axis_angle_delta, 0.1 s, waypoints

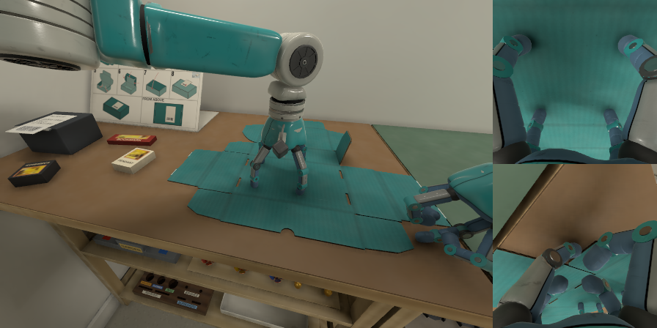R 388 -201 11, 1 36 -93, 1 93 36, 6, tips 0 0 123, 19 0 91, 0 20 91, -19 0 91. L 493 23 14, 0 0 -100, -70 71 0, 109, tips 0 61 123, 62 0 123, 0 -61 123, -62 0 123. Base. Head 13 34. Camera 160 20 258, 81 18 -56, 22 -98 0

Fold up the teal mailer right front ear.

right position: 0.2 0.9 0.0; rotation: 0.99 -0.11 0.01 0.7; gripper: 0.7; thumb: 0.0 0.0 0.1; index: 0.0 0.0 0.1; middle: 0.0 0.0 0.0; ring: 0.0 0.0 0.1
left position: -0.2 0.1 -1.5; rotation: 0.68 0.62 -0.39 0.4; gripper: 10.7; thumb: 0.0 0.0 0.0; index: 0.4 0.0 0.0; middle: 0.0 0.2 0.1; ring: -0.1 0.0 0.1
base: 0.0 0.0 0.0
head: 0.2 -0.2
